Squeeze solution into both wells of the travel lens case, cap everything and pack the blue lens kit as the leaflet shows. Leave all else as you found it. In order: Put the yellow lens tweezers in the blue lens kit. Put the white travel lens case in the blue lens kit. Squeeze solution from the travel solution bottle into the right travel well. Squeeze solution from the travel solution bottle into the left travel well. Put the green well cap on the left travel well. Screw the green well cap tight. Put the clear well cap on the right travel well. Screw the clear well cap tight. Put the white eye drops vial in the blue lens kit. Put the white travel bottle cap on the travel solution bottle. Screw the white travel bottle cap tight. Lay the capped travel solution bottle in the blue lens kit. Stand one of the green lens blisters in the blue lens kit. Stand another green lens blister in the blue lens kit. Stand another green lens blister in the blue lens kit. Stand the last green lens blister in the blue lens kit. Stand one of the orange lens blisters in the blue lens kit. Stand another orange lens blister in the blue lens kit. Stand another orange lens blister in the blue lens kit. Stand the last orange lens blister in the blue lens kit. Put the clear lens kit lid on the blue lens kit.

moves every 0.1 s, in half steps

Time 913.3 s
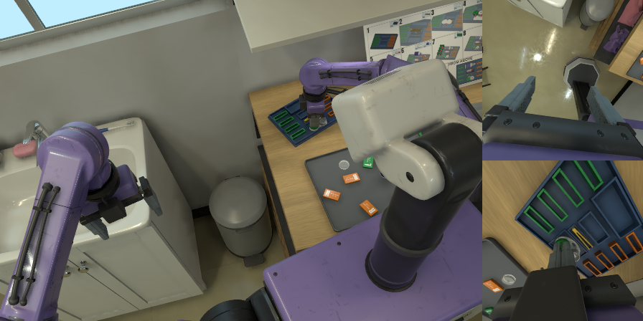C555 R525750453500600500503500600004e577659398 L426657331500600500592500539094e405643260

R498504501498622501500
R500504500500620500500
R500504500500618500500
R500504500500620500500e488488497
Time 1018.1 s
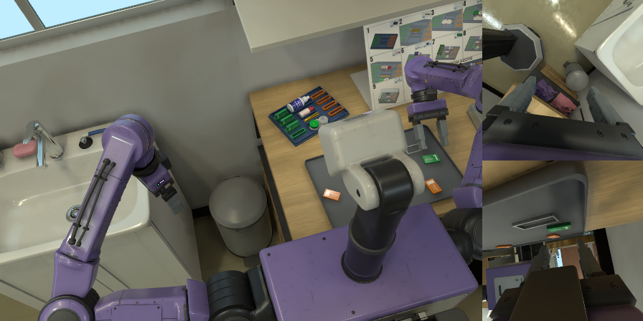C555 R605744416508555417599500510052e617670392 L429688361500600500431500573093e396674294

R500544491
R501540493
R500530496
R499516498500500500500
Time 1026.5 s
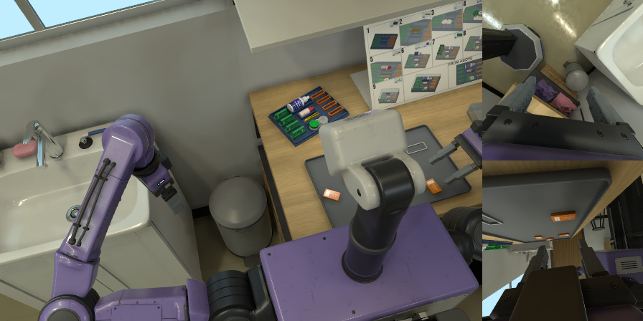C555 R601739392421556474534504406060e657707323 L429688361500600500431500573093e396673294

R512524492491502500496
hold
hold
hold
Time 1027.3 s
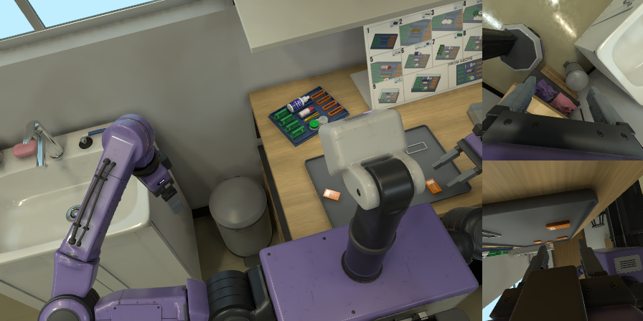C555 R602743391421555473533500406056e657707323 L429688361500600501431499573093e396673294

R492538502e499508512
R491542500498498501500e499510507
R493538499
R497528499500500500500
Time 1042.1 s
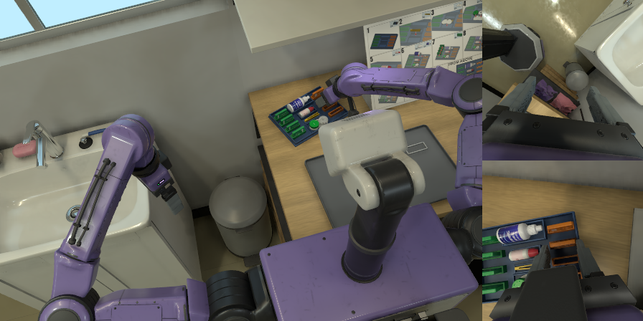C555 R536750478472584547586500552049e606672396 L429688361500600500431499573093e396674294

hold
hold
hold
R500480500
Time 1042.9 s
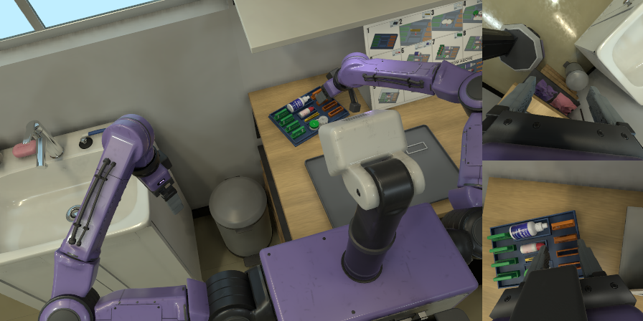C555 R537741474474588539586503550053e607668395 L429688361500600500431500573093e396674294

R512474386433510481500
R514492376427510477500
R515500373424510474504e465494506
R516500371424510474500e462500509
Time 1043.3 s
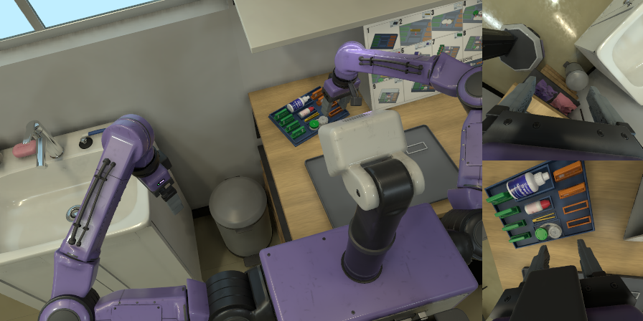C555 R539737456485599506590511543053e604663394 L429688361500600500431500573093e396674294

R516498371424510472506e459504511
R517496372425510469500e455502508
R515494373427510468500e454506511
R515494373426510466500e456510510
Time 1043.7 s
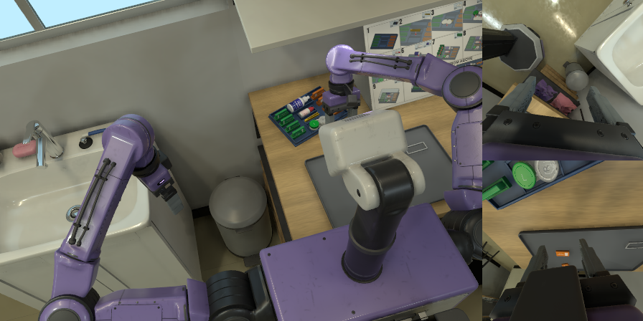C555 R542737430502590457595511530059e597664395 L429688361500600500431499573093e396674294

R515496378428508466504
R515508384431506467500
R513520398439506469500
R508530429458504478500
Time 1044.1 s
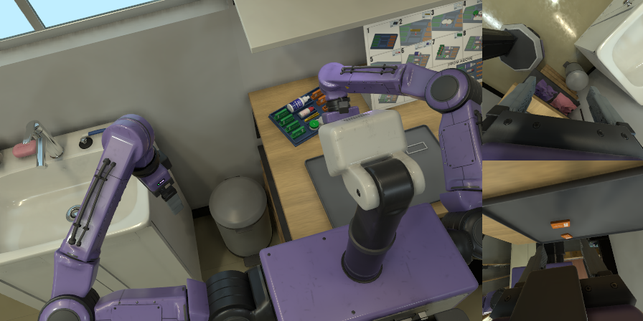C555 R545738409515564424598503522063e590666397 L429688361500600500431499573093e396674294

R504532463476502487500
R502522486
hold
hold
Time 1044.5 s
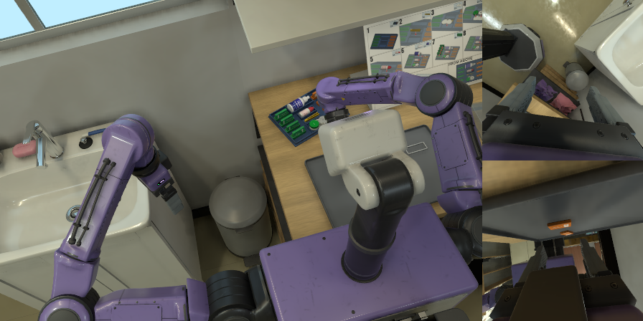C555 R545742404518555418598500521063e587670398 L429688361500600500431500573093e396674294

hold
hold
hold
hold
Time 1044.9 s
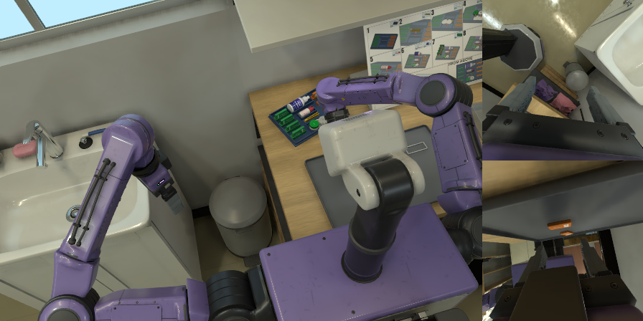C555 R545742404518554418598500521063e587670398 L429688361500600500431500573093e396674294

hold
hold
hold
hold
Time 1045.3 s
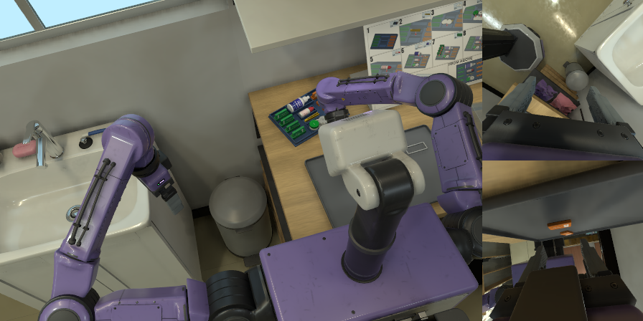C555 R545742404518554418598500521063e587670398 L429688361500600500431500573093e396674294

hold
hold
hold
hold
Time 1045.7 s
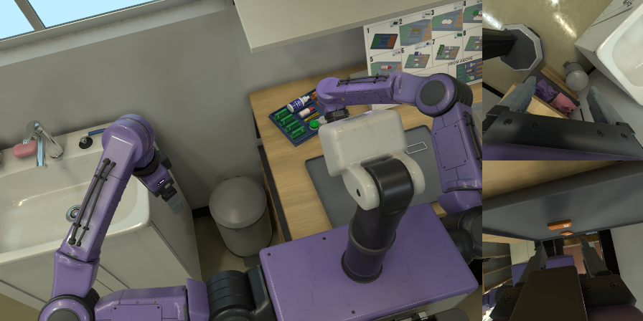C555 R545742404518554418598500521063e587670398 L429688361500600500431500573093e396674294

hold
hold
R503514496
R503526492e509518505
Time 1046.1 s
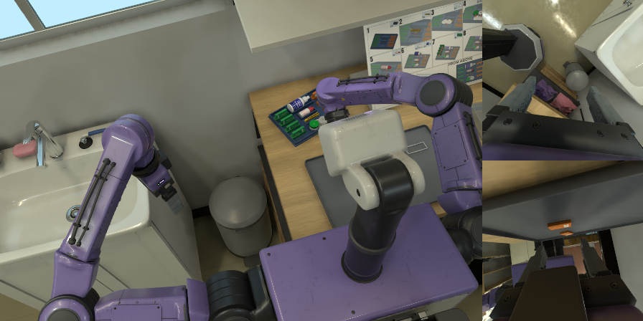C555 R545742404518555418598500521063e587670398 L429688361500600500431500573093e396674294

R504540489
R502542490
R503538492
R502528495
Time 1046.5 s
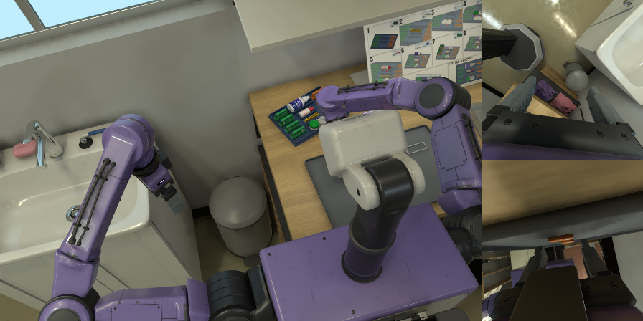C555 R546750402518554418598500521063e588674399 L429688361500600500431500573093e396674294

R501516497
R500508500
hold
hold
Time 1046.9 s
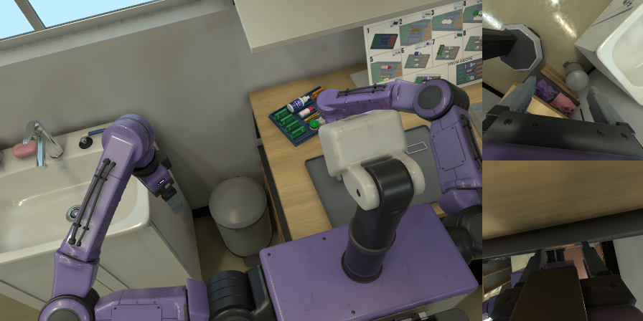C555 R546752402518554418598500521063e587675400 L429688361500600501431499573093e396674294

hold
R500500500500500500496
hold
R500500500500500500496
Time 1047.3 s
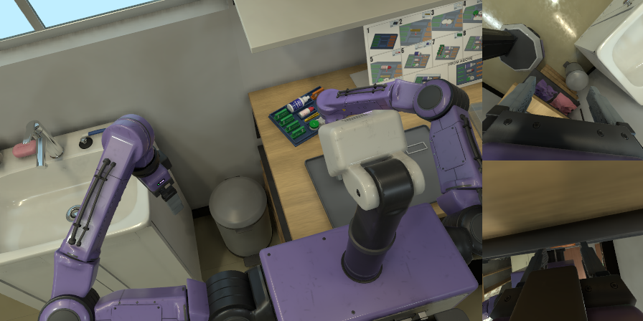C555 R546752402518554418598500521059e587676400 L429688361500600500431500573093e396674294

hold
R500500500500500500496
hold
R500500500500500500496
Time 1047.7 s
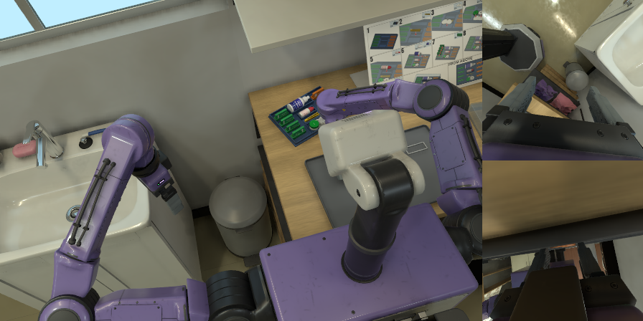C555 R546752402518554418598500521051e587676400 L429688361500600500431500573093e396674294

hold
R500500500500500500496
hold
R502500499500500500496
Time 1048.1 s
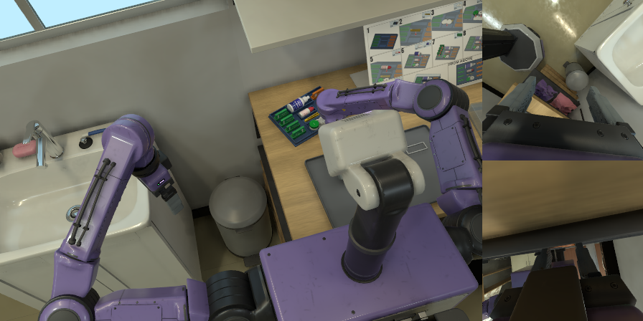C555 R546752402518554418598500521044e587676400 L429688361500600500431499573093e396674294

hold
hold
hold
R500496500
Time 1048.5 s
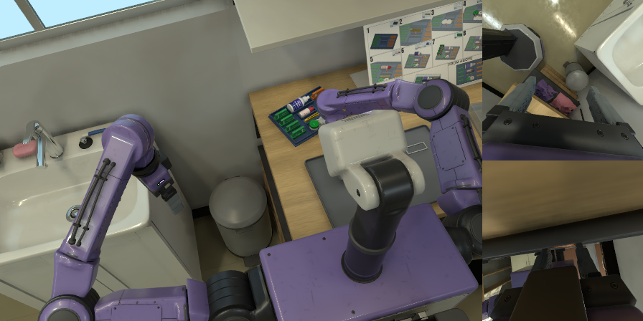C555 R546752402518554418598500521044e587676400 L429688361500600500431500573093e396674294

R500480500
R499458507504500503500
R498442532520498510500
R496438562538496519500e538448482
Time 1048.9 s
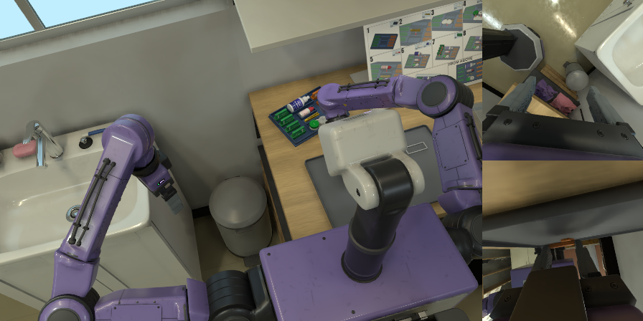C555 R546746404517558420598501521044e589671399 L429688361500600500431500573093e396674294

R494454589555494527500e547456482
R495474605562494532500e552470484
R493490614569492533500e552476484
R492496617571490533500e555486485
